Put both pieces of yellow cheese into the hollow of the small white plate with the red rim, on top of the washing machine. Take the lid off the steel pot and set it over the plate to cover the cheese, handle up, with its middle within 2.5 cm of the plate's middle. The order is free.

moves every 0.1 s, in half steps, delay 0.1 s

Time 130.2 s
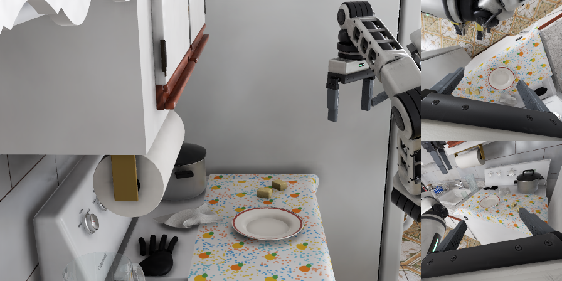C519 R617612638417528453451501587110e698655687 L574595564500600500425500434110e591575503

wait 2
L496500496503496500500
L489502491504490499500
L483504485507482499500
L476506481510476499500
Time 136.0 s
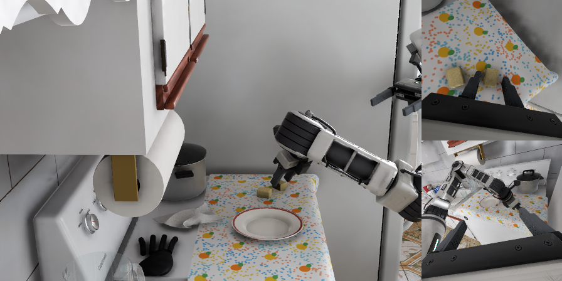C519 R617612638417528453451501587110e698655688 L543668641466584543579501561044e544600550

L499504501
hold
L500500500500500500480
hold
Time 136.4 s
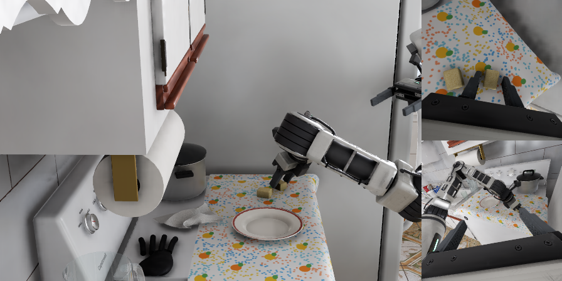C519 R617612638417528453451501587110e698655688 L543669641466584543579501561041e543601551

hold
hold
L500500500500500500496
hold
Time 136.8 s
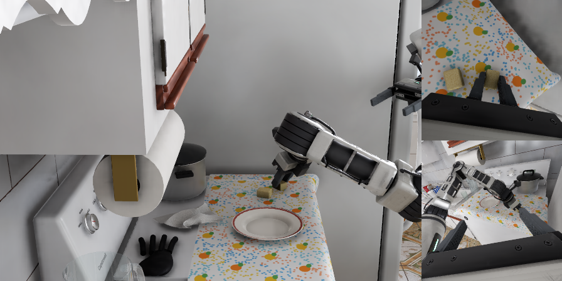C519 R617612638417528453451501587110e698655688 L543669641466584543579501561027e543601551

hold
L499478493500498500500
L495456480500496500500
L488446450501490499500
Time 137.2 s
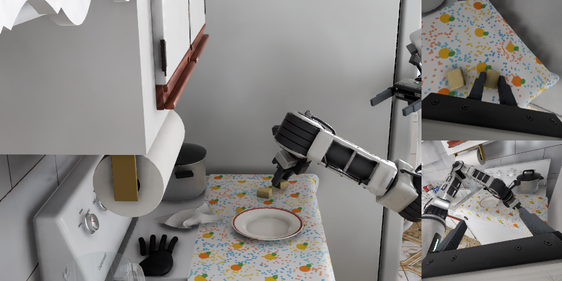C519 R617612638417528453451501587110e698655688 L543666640466584543579501562027e543601550

L480448425501482499500
L475458405500474500500e496516415
L474470395499470501500
L473484390500466500500
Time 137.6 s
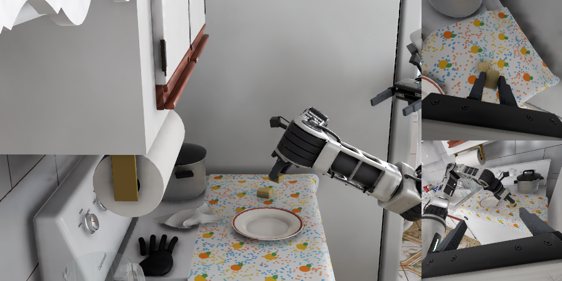C519 R617612638417528453451501587110e698655687 L538656623460583538569500572027e543601535

L471492389500466500500e501552414
L471500389499466499500e502564415
L471508392499468499500
L475516402499474501500
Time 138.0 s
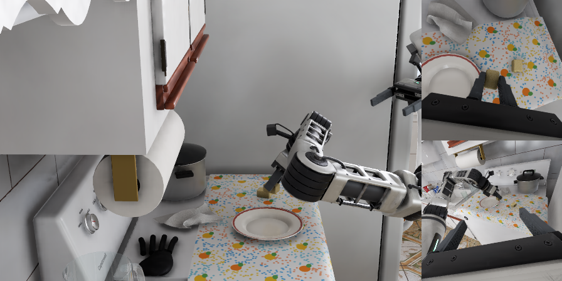C519 R617612638417528453451501587110e698655688 L533654600453584528550499587027e544611516

L481522416499480501500
L484528440499486501500
L490530463
L496522484499498499500
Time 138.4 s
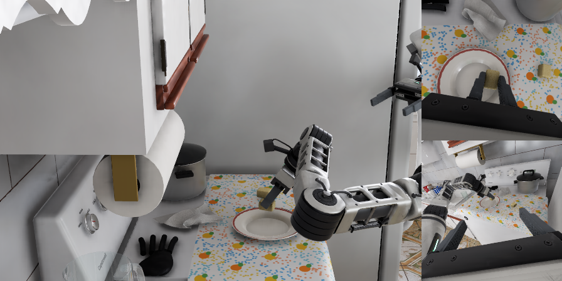C519 R617612638417528453451501587110e698655688 L529659584449583522538499592027e547625503

hold
L500500500
hold
L499502499
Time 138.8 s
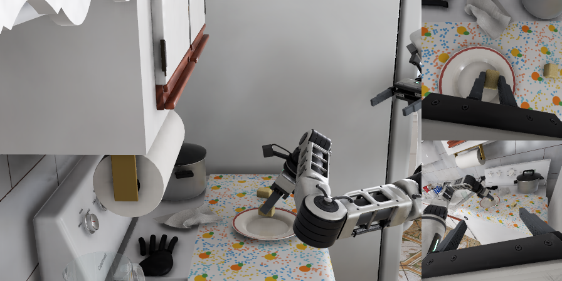C519 R617612638417528453451501587110e698655688 L528661583449584521538500592027e547628501

L497514500
L497528500500500503500
L497530500
L500524500
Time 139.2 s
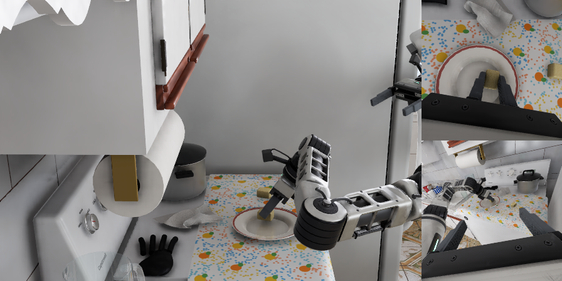C519 R617612638417528453451501587110e698655688 L528665583449583521538500592027e548629501

L500514500
L500506500500500500510
L500502500500500500508
hold
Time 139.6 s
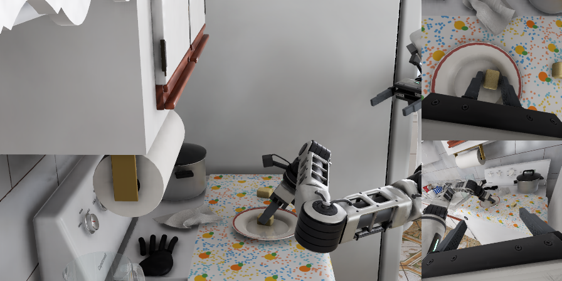C519 R617612638417528453451501587110e698655688 L528668583448583521538500592036e548631500

hold
hold
hold
L500480500
